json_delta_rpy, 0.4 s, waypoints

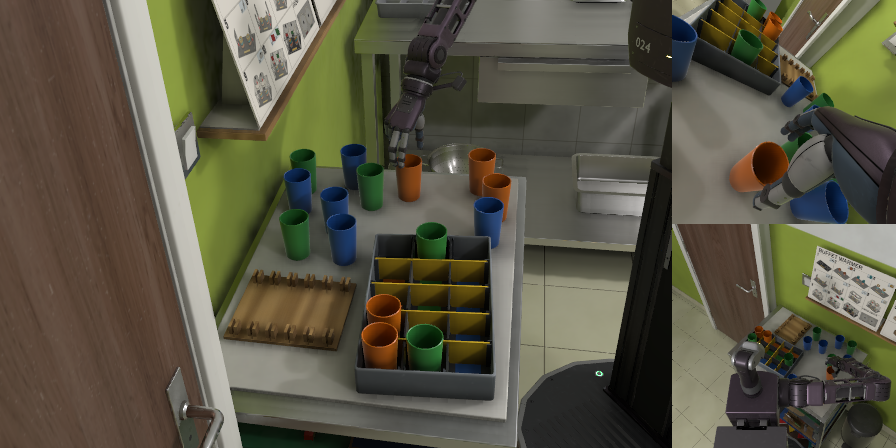R 385 -351 118, 0 0 -100, 87 49 0, 73, tips 13 -3 105, 20 83 106, 6 82 106, -8 34 55, -18 33 50. Base. Camera 1060 858 934, -31 -75 -58, -90 43 -7

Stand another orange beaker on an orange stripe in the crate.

{"arm": {"position": {"x": 0.9, "y": 0.8, "z": -17.4}, "grip": 0.82, "thumb": {"thumb_x": 0.0, "thumb_y": 3.0, "thumb_z": 0.0}, "index": {"index_x": 0.0, "index_y": -4.0, "index_z": 0.0}, "middle": {"middle_x": -1.0, "middle_y": -4.0, "middle_z": 0.0}, "ring": {"ring_x": 0.0, "ring_y": 0.0, "ring_z": 0.1}, "little": {"little_x": 0.1, "little_y": 0.0, "little_z": 0.0}}}
